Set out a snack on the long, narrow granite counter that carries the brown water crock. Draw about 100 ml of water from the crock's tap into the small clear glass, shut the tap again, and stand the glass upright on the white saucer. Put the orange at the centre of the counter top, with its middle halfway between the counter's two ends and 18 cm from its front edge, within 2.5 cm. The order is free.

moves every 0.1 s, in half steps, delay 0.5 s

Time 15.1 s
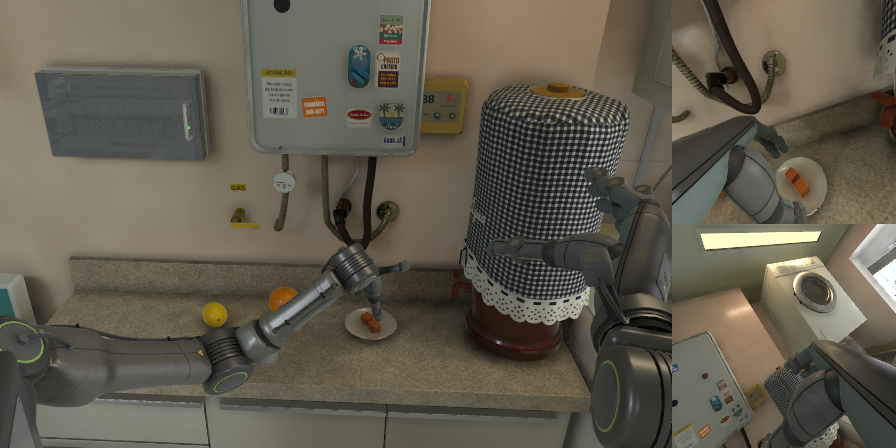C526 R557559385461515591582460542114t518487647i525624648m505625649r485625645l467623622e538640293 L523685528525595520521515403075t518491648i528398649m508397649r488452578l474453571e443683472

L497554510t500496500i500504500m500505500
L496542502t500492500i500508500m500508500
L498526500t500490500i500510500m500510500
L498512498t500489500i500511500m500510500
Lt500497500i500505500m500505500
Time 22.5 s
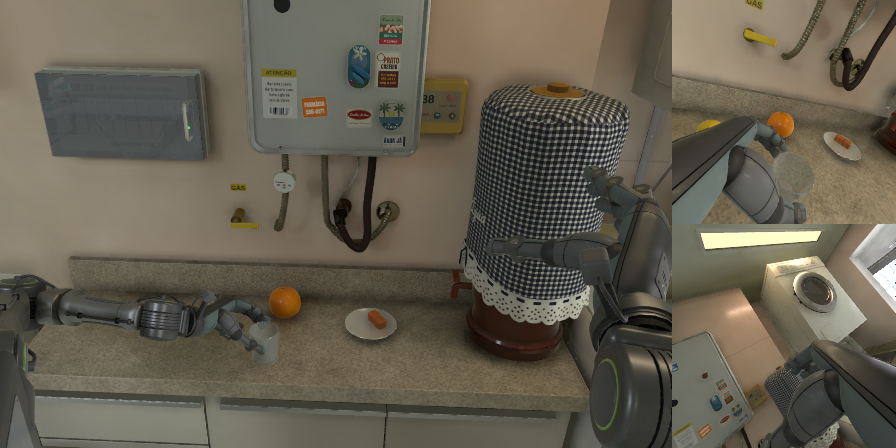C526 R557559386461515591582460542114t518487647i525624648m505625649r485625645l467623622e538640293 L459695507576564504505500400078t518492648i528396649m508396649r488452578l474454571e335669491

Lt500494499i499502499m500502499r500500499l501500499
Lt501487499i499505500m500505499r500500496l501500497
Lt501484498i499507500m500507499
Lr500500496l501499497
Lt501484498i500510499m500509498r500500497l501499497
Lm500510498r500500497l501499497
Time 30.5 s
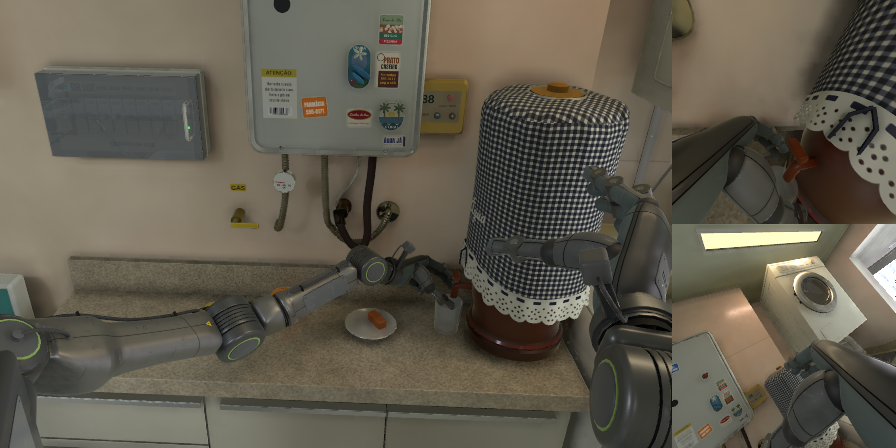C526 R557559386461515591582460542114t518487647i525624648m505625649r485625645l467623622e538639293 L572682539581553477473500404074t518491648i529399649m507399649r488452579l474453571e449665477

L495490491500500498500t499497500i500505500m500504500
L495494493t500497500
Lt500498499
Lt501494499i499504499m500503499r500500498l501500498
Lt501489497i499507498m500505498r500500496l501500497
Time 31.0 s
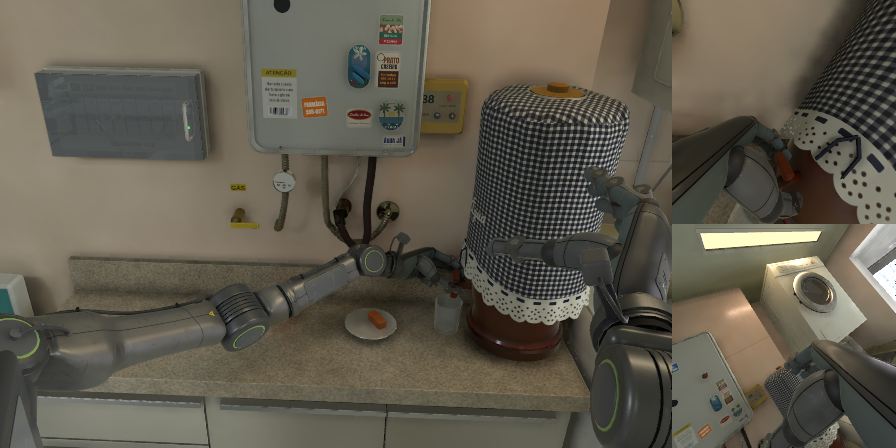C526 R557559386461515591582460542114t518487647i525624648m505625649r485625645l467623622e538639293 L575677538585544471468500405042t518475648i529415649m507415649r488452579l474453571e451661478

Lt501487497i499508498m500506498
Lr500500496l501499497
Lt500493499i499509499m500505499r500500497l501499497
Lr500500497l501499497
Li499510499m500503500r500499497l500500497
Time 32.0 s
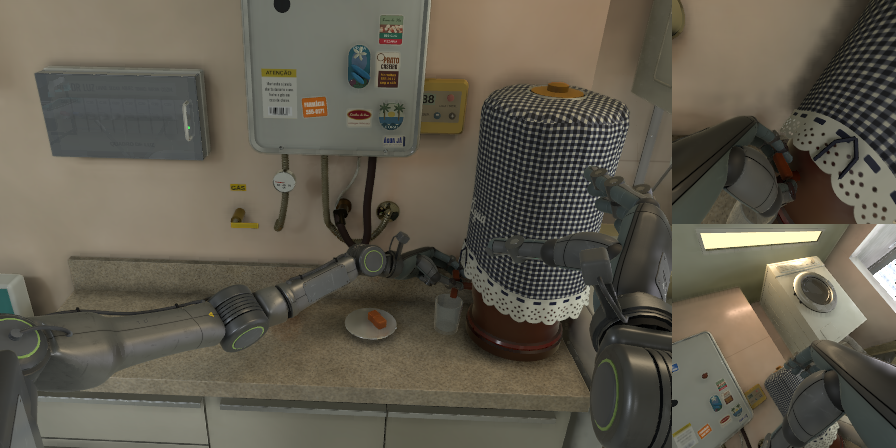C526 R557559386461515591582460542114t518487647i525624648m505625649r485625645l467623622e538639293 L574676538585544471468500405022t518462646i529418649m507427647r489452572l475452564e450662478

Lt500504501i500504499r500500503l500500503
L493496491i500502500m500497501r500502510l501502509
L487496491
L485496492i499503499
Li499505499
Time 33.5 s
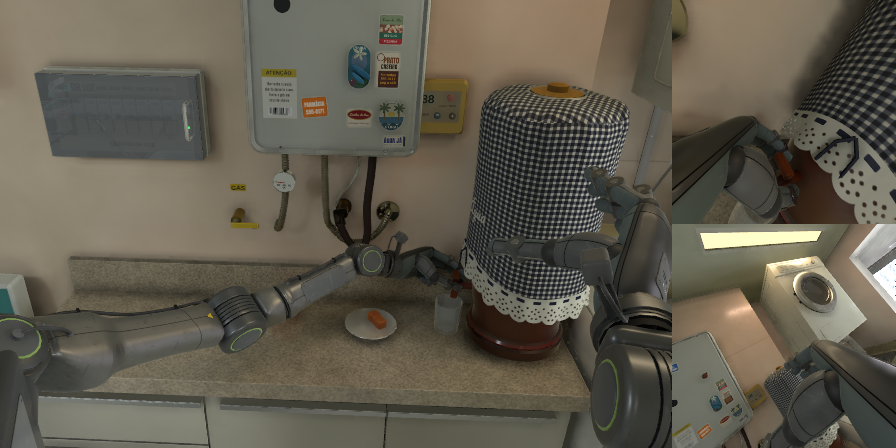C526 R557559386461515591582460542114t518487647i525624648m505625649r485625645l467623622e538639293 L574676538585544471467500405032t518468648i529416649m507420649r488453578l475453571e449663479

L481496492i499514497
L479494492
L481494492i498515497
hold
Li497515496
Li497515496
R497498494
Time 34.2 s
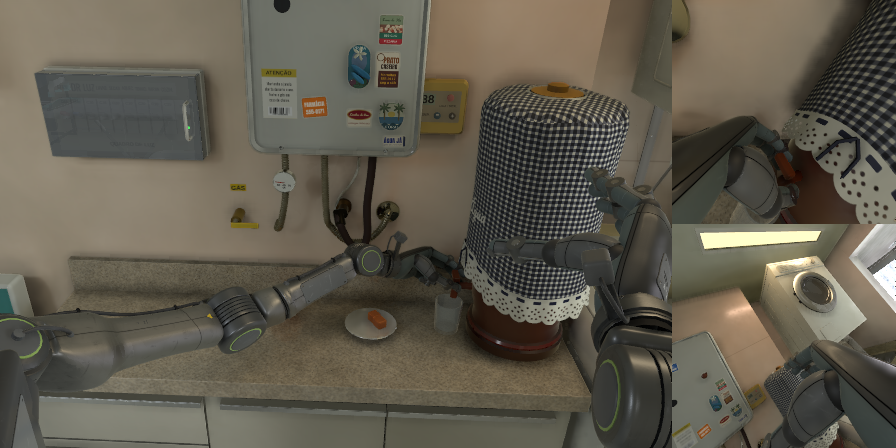C526 R558559386461515591582460542114t518487647i525624648m505625649r485625645l467623622e538639293 L573676539585544471467500405032t518468648i529417650m507420649r488453578l475453571e448664479

Li498514497
hold
Li499515497
L497496490t500504500i499511497m500496500
L497496494t500508501i500506498m500492500
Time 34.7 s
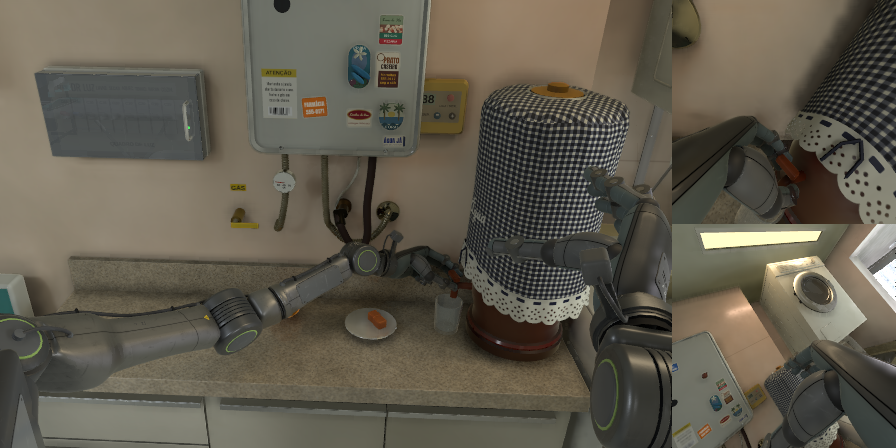C526 R557559386461515591582460542114t518487647i525624648m505625649r485625645l467623622e538640293 L571676539585544471468500405031t518468648i528419649m507420649r488453578l475453571e446665480

L496492500502496500500t500509500i499503498m500492500
L489490507502490500500t500506500i500501499
L480486517502486500500i500499500
L472486521500482500500i500497500m500499500
R496498498 L471488526500478500500i500496500
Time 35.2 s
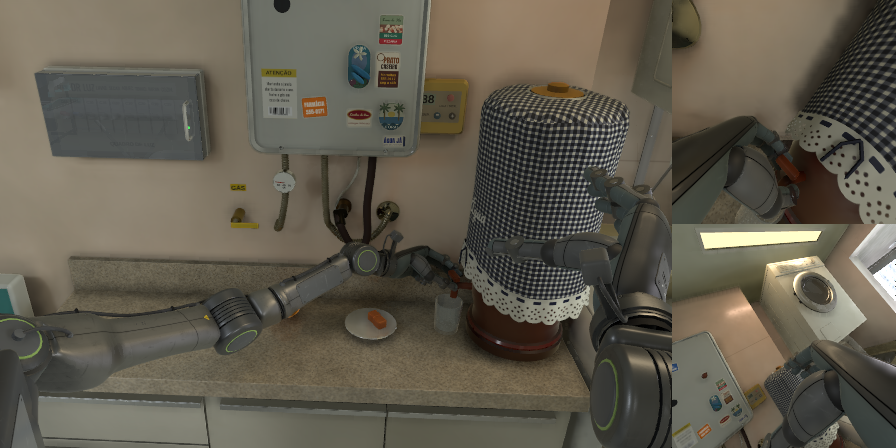C526 R557559386461515591582460542114t518487647i525624648m505625649r485625645l467623622e538640293 L571676539585544471468500405034t518470648i528420649m507418649r488453578l475453571e447665480

L471490524500472500500i500497500
L475490523500466500500i500496501
R499498494 L476490521500460500500i500496501
L482490518500460498500
L486492514502466498500
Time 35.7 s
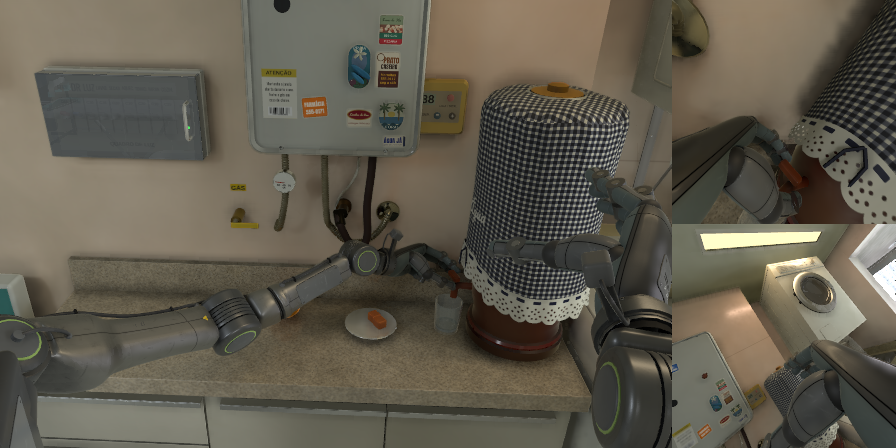C526 R557559386461515591582460542114t518487647i525624648m505625649r485625645l467623622e538640293 L569675542587544477475500403046t518478648i528417648m507411649r488453578l475453571e445667481

L489494509502474498500
hold
hold
hold
hold
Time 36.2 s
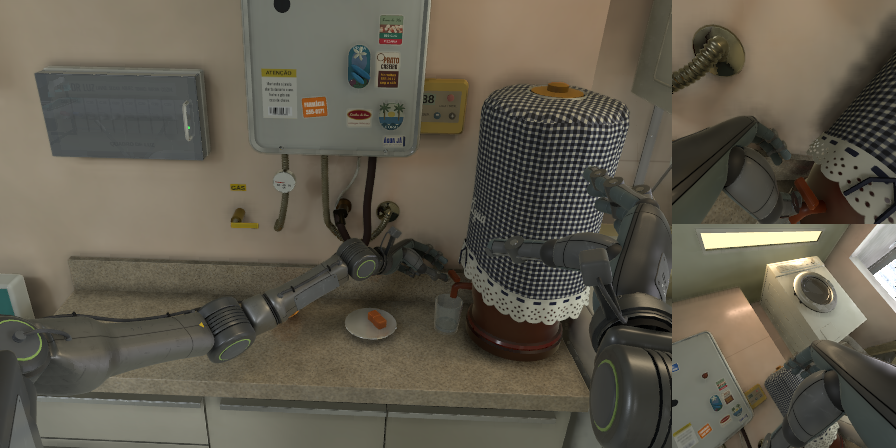C526 R557559386461515591582460542114t518487647i525624648m505625649r485625645l467623622e538640293 L564674549590544499499500400049t518478648i528411649m507411649r488453578l475453571e444671479

hold
hold
hold
hold
hold
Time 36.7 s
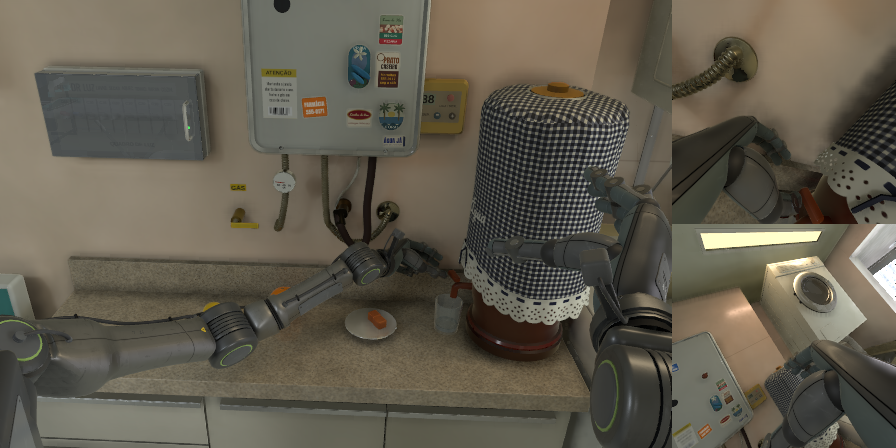C526 R557559386461515591582460542114t518487647i525624648m505625649r485625645l467623622e538640293 L563673550590543507507500400049t518478648i528411649m507411649r488453578l475453571e445672478

hold
hold
hold
hold
hold
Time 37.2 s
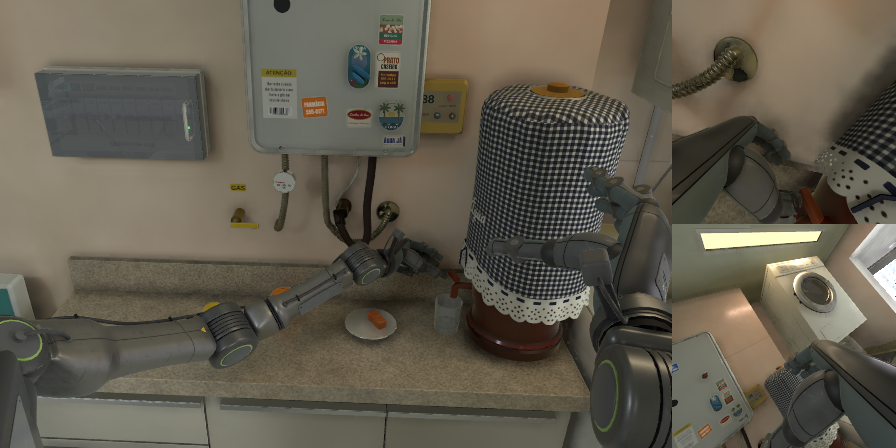C526 R557559386461515591582460542114t518487647i525624648m505625649r485625645l467623622e538640293 L563673550590543507507500400049t518478648i528411649m507411649r488453578l475453571e445672478

hold
hold
hold
hold
hold
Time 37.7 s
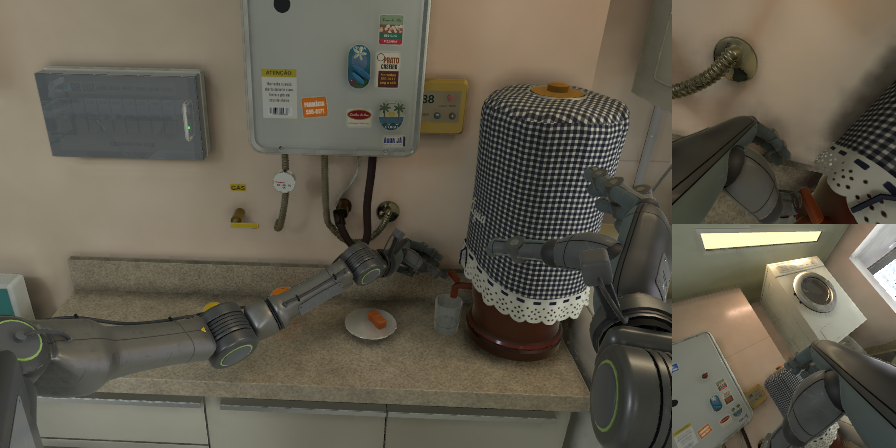C526 R557559386461515591582460542114t518487647i525624648m505625649r485625645l467623622e538640293 L563673550590543507507500400049t518478648i528411649m507411649r488453578l475453571e445672478

hold
hold
hold
hold
hold
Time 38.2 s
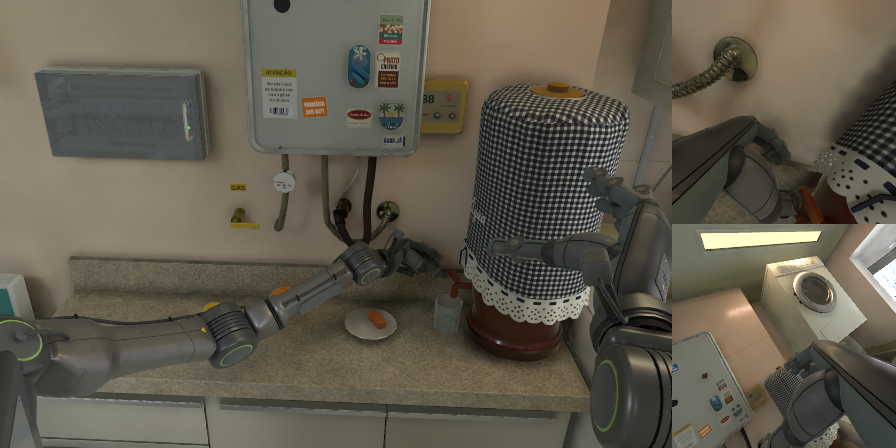C526 R557559386461515591582460542114t518487647i525624648m505625649r485625645l467623622e538640293 L563673550590543507507500400049t518478648i528411649m507411649r488453578l475453571e445672478

hold
hold
hold
hold
hold
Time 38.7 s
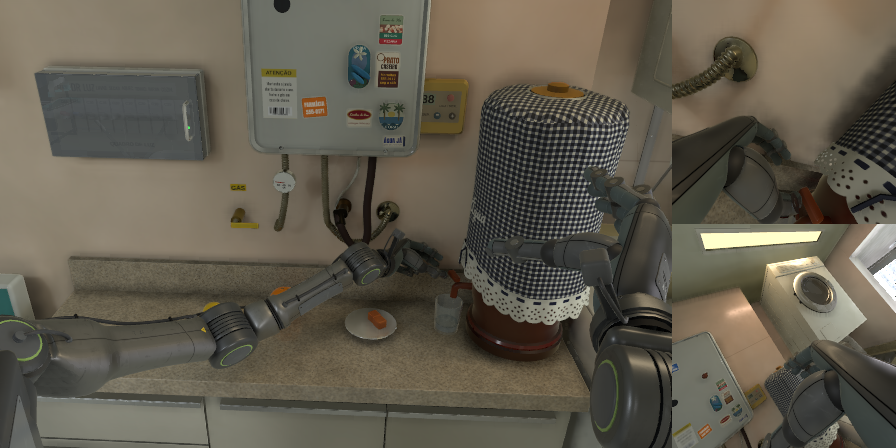C526 R557559386461515591582460542114t518487647i525624648m505625649r485625645l467623622e538640293 L563673550590543507507500400049t518478648i528411649m507411649r488453578l475453571e445672478

hold
hold
hold
hold
hold
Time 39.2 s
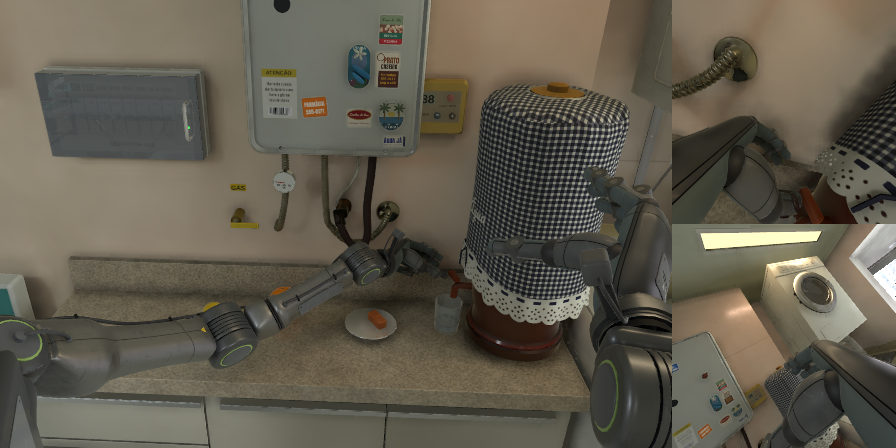C526 R557559386461515591582460542114t518487647i525624648m505625649r485625645l467623622e538640293 L563673550590543507507500400049t518478648i528411649m507411649r488453578l475453571e445672478

hold
hold
hold
hold
hold
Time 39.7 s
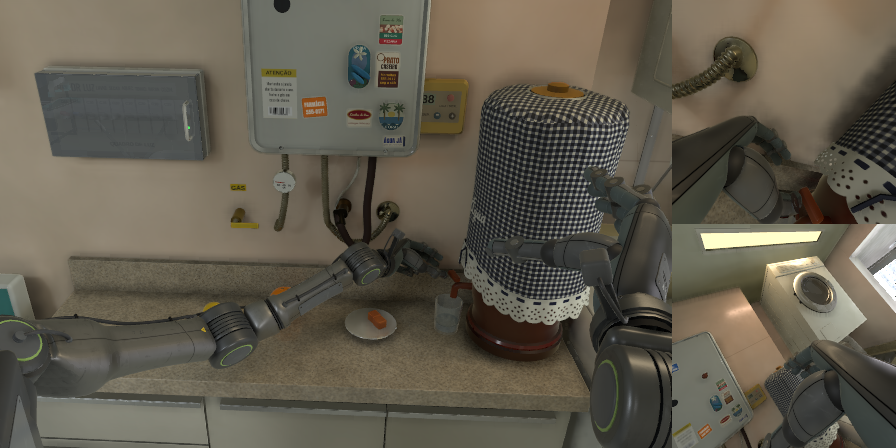C526 R557559386461515591582460542114t518487647i525624648m505625649r485625645l467623622e538640293 L563673550590543507507500400049t518478648i528411649m507411649r488453578l475453571e445672478

hold
hold
hold
hold
hold
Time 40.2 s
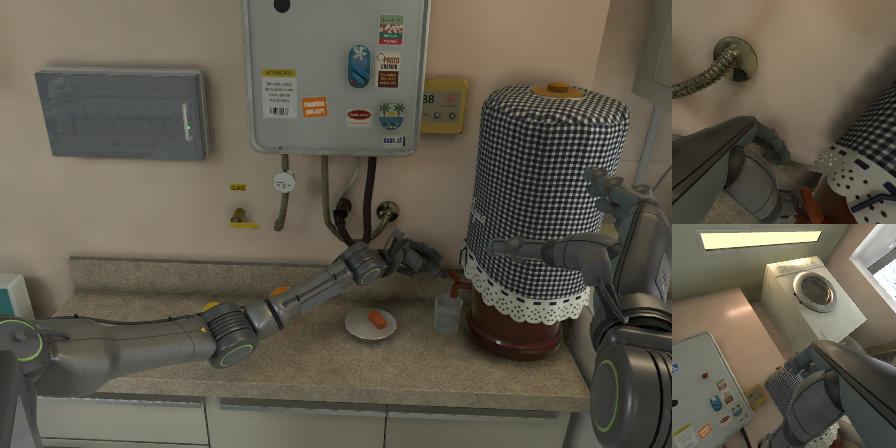C526 R557559386461515591582460542114t518487647i525624648m505625649r485625645l467623622e538640293 L563673550590543507507500400049t518478648i528411649m507411649r488453578l475453571e445672478

hold
hold
hold
hold
hold
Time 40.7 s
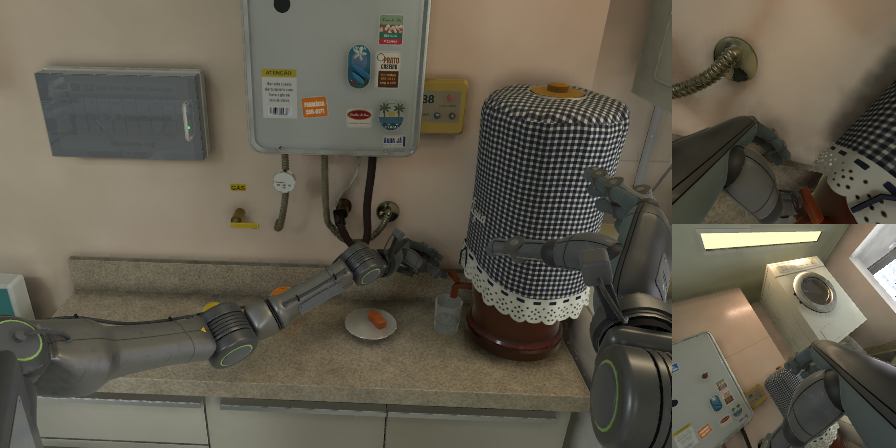C526 R557559386461515591582460542114t518487647i525624648m505625649r485625645l467623622e538640293 L563673550590543507507500400049t518478648i528411649m507411649r488453578l475453571e445672478

hold
hold
hold
hold
hold
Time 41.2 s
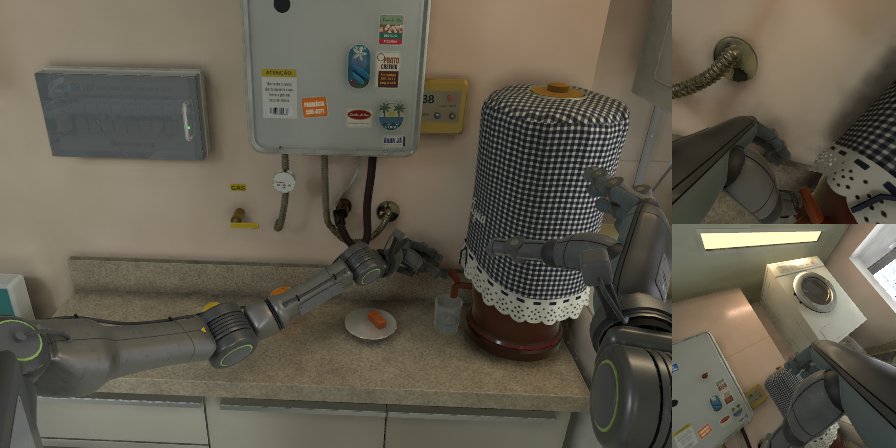C526 R557559386461515591582460542114t518487647i525624648m505625649r485625645l467623622e538640293 L563673550590543507507500400049t518478648i528411649m507411649r488453578l475453571e445672478

hold
hold
hold
hold
hold
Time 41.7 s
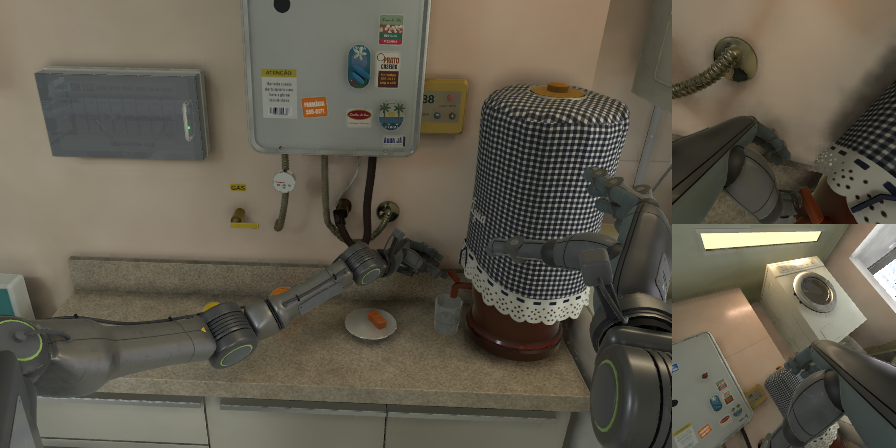C526 R557559386461515591582460542114t518487647i525624648m505625649r485625645l467623622e538640293 L563673550590543507507500400049t518478648i528411649m507411649r488453578l475453571e445672478

hold
hold
hold
hold
hold
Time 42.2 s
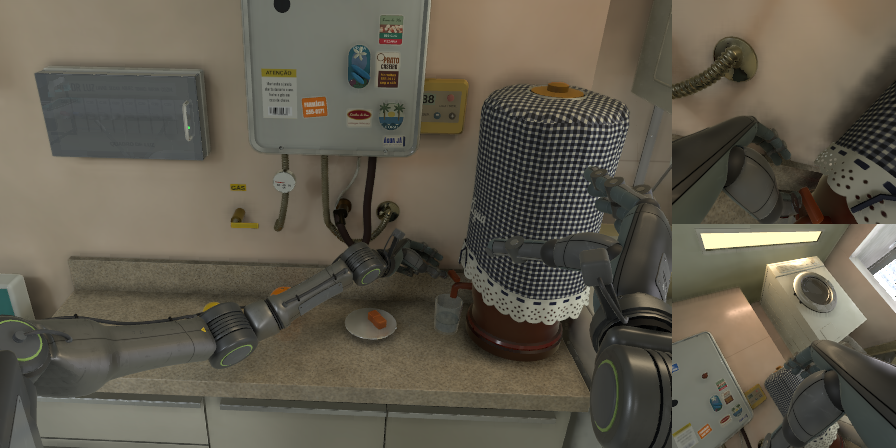C526 R557559386461515591582460542114t518487647i525624648m505625649r485625645l467623622e538640293 L563673550590543507507500400049t518478648i528411649m507411649r488453578l475453571e445672478

hold
hold
hold
hold
hold
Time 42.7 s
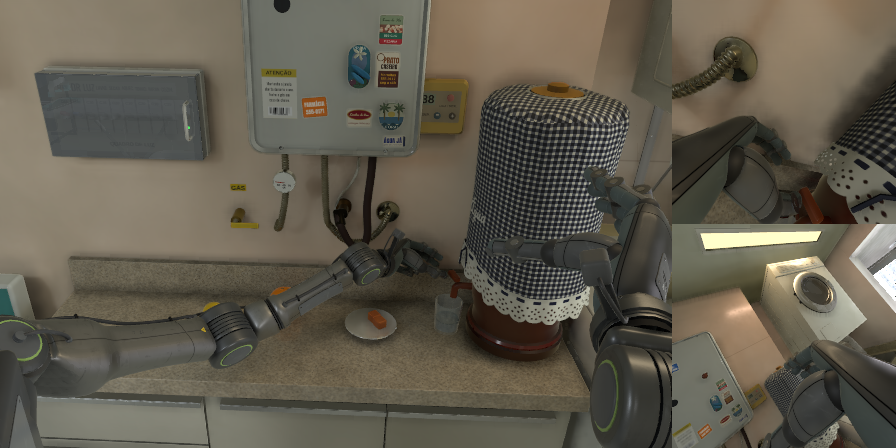C526 R557559386461515591582460542114t518487647i525624648m505625649r485625645l467623622e538640293 L563673550590543507507500400049t518478648i528411649m507411649r488453578l475453571e445672478

hold
hold
hold
hold
hold
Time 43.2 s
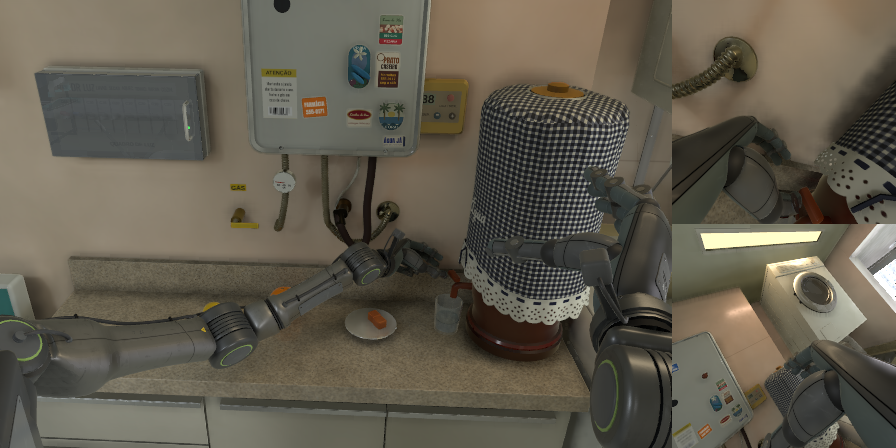C526 R557559386461515591582460542114t518487647i525624648m505625649r485625645l467623622e538640293 L563673550590543507507500400049t518478648i528411649m507411649r488453578l475453571e445672478

hold
hold
hold
hold
hold
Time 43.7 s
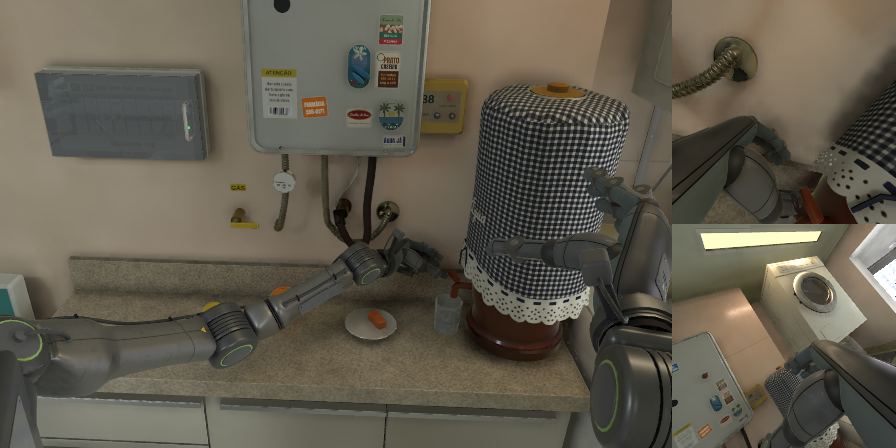C526 R557559386461515591582460542114t518487647i525624648m505625649r485625645l467623622e538640293 L563673550590543507507500400049t518478648i528411649m507411649r488453578l475453571e445672478

hold
hold
hold
hold
hold
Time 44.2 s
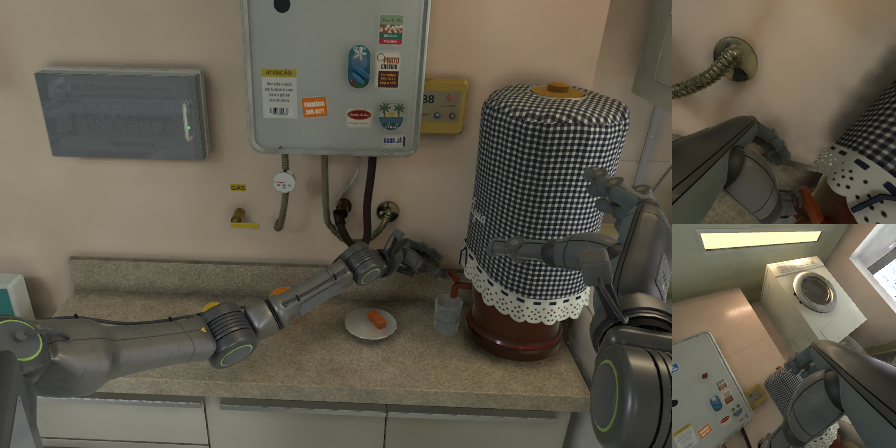C526 R557559386461515591582460542114t518487647i525624648m505625649r485625645l467623622e538640293 L563673550590543507507500400049t518478648i528411649m507411649r488453578l475453571e445672478

hold
hold
hold
hold
hold
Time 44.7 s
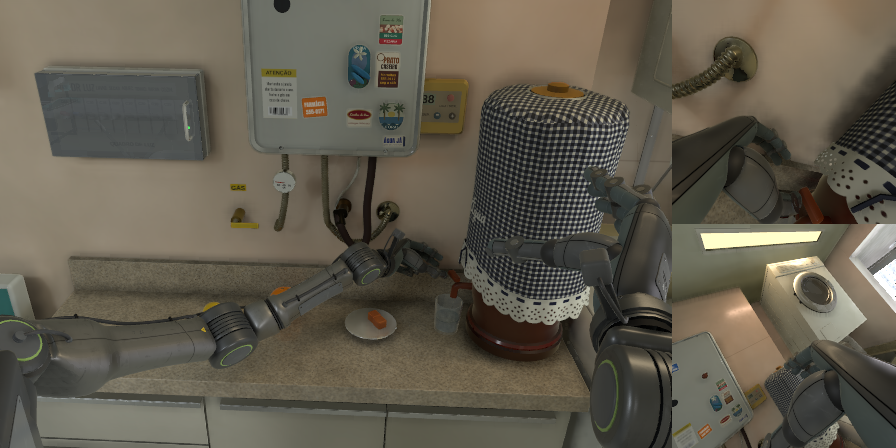C526 R557559386461515591582460542114t518487647i525624648m505625649r485625645l467623622e538640293 L563673550590543507507500400049t518478648i528411649m507411649r488453578l475453571e445672478

hold
hold
hold
hold
hold
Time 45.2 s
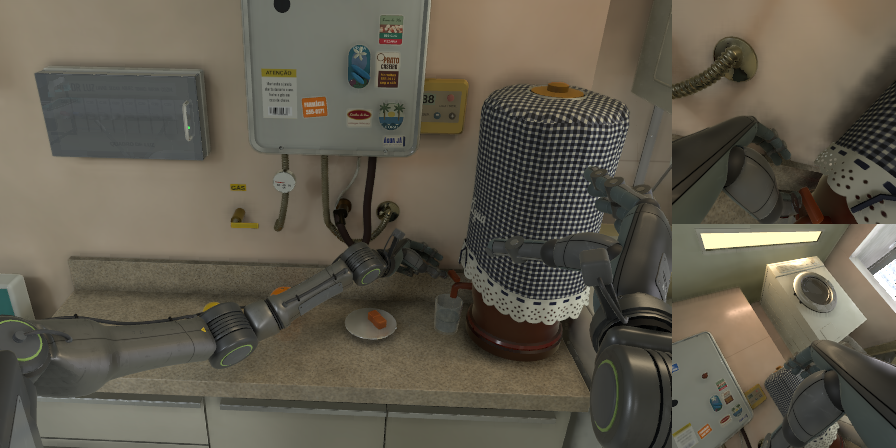C526 R557559386461515591582460542114t518487647i525624648m505625649r485625645l467623622e538640293 L563673550590543507507500400049t518478648i528411649m507411649r488453578l475453571e445672478

hold
hold
hold
hold
hold
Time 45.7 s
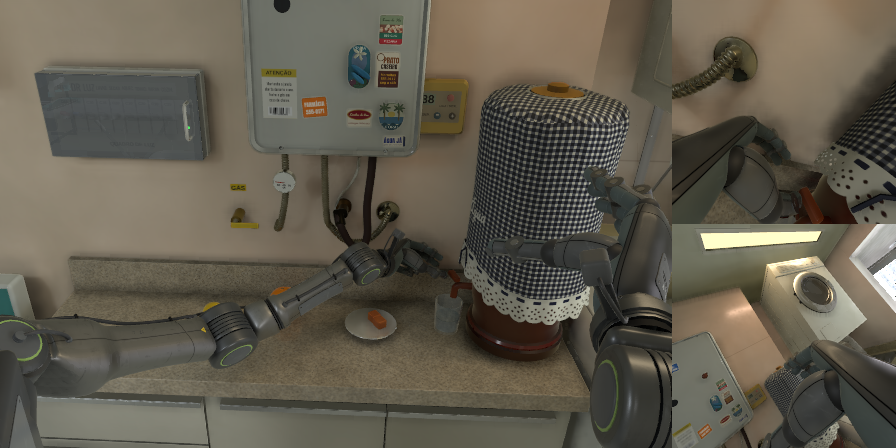C526 R557559386461515591582460542114t518487647i525624648m505625649r485625645l467623622e538640293 L563673550590543507507500400049t518478648i528411649m507411649r488453578l475453571e445672478

hold
hold
hold
hold
hold
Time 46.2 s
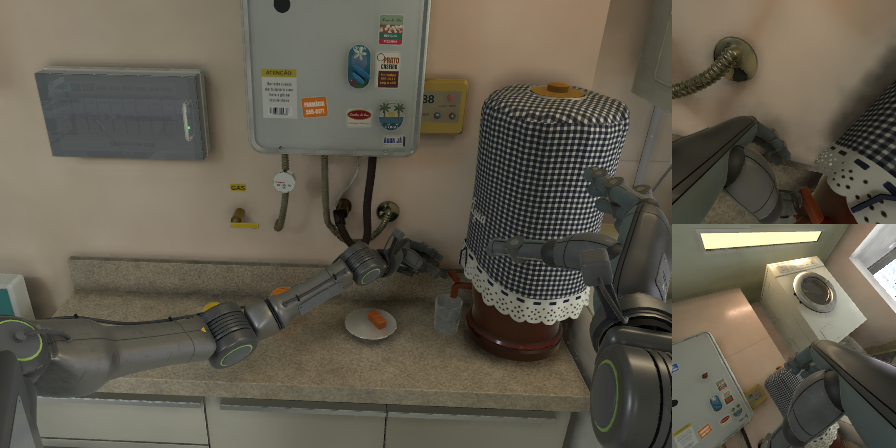C526 R557559386461515591582460542114t518487647i525624648m505625649r485625645l467623622e538640293 L563673550590543507507500400049t518478648i528411649m507411649r488453578l475453571e445672478

hold
hold
hold
hold
hold
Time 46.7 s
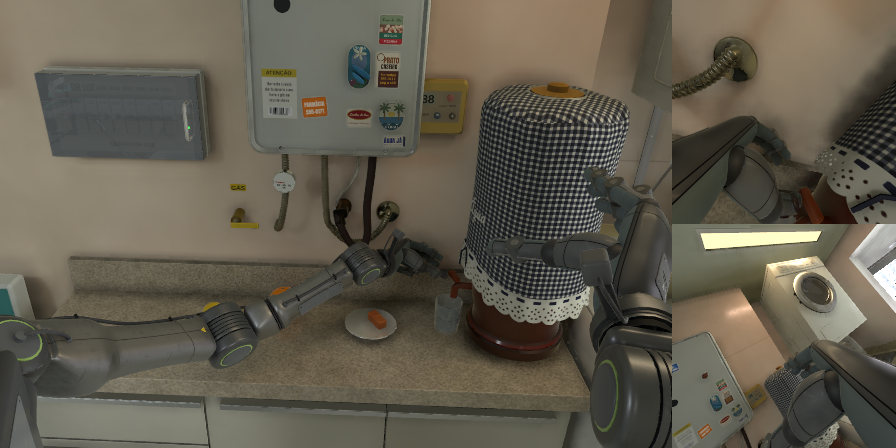C526 R557559386461515591582460542114t518487647i525624648m505625649r485625645l467623622e538640293 L563673550590543507507500400049t518478648i528411649m507411649r488453578l475453571e445672478

hold
hold
hold
hold
hold
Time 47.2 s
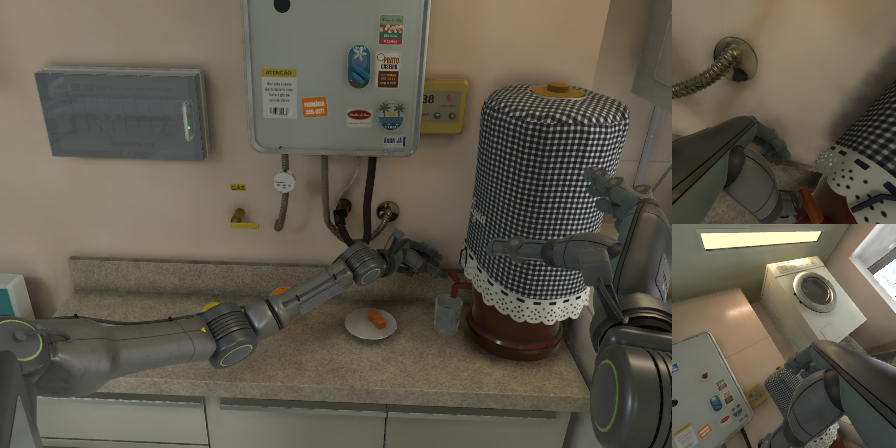C526 R557559386461515591582460542114t518487647i525624648m505625649r485625645l467623622e538640293 L563673550590543507507500400049t518478648i528411649m507411649r488453578l475453571e445672478

hold
hold
hold
hold
hold
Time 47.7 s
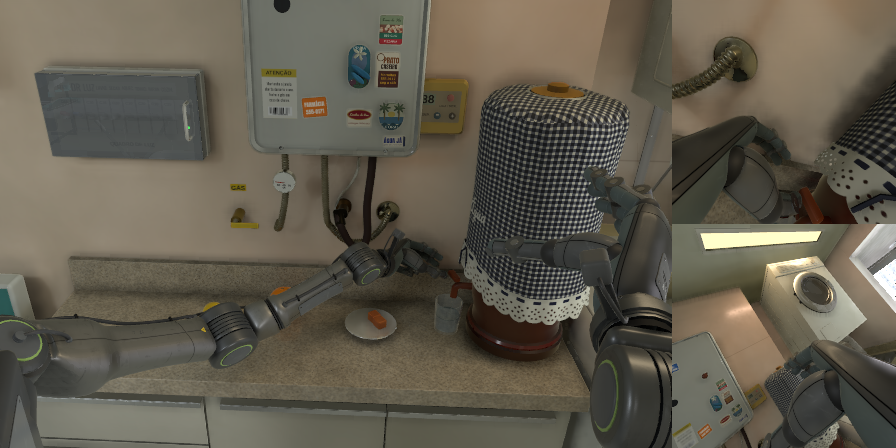C526 R557559386461515591582460542114t518487647i525624648m505625649r485625645l467623622e538640293 L563673550590543507507500400049t518478648i528411649m507411649r488453578l475453571e445672478

hold
hold
hold
hold
hold
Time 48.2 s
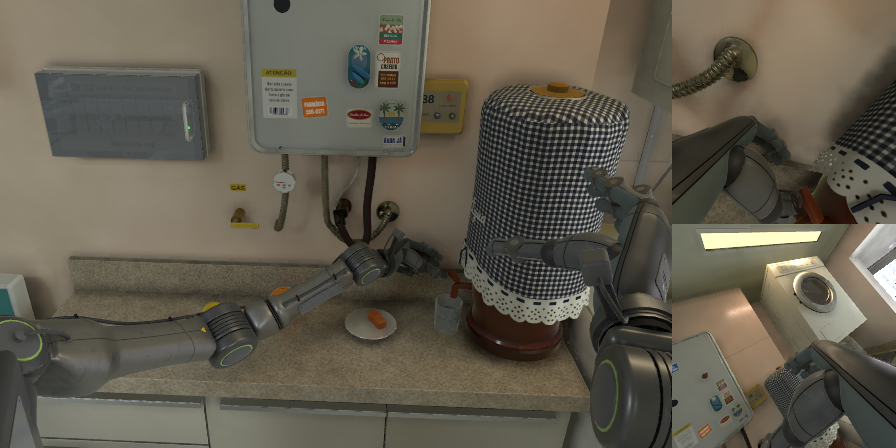C526 R557559386461515591582460542114t518487647i525624648m505625649r485625645l467623622e538640293 L563673550590543507507500400049t518478648i528411649m507411649r488453578l475453571e445672478

hold
hold
hold
hold
hold
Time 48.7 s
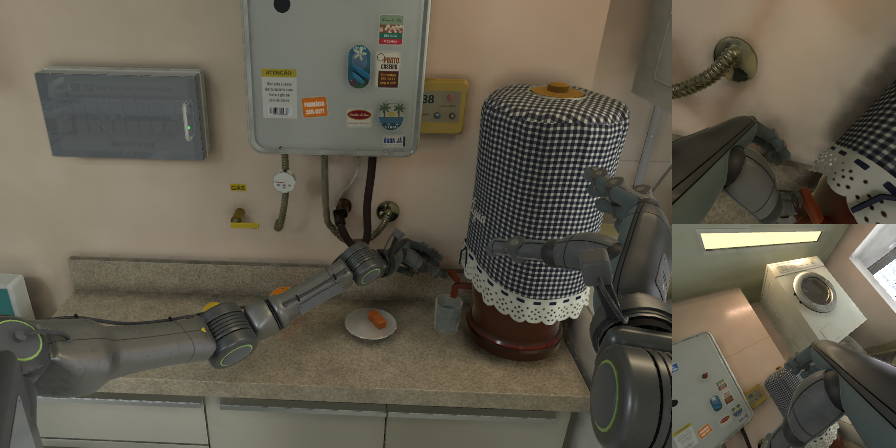C526 R557559386461515591582460542114t518487647i525624648m505625649r485625645l467623622e538640293 L563673550590543507507500400049t518478648i528411649m507411649r488453578l475453571e445672478

hold
hold
L502496498
L506496499
L510496501
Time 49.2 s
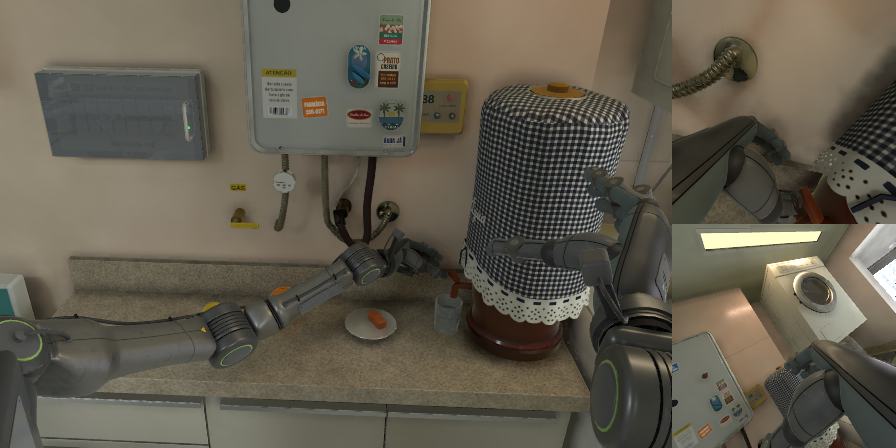C526 R557559386461515591582460542114t518487647i525624648m505625649r485625645l467623622e538640293 L563673550590543507507500400049t518478648i528411649m507411649r488453578l475453571e445672478

L514496502
L517496504500498500500
L519496504
L523498503500496500500
L522500501t505496501
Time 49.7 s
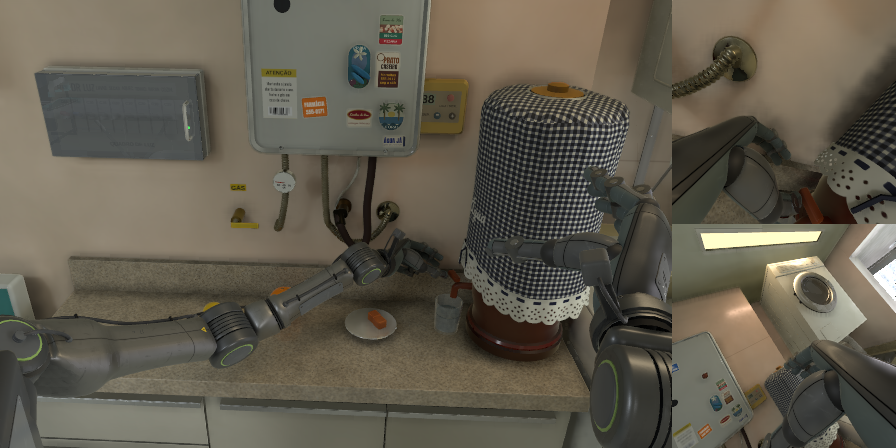C526 R557559386461515591582460542114t518487647i525624648m505625649r485625645l467623622e538640293 L564673551590543507507500400049t518478648i528411649m507411649r488453578l475453571e446671477

Lt505495501
L516500496t506495501
Lt507496500
Lt508497500
Lt509499500
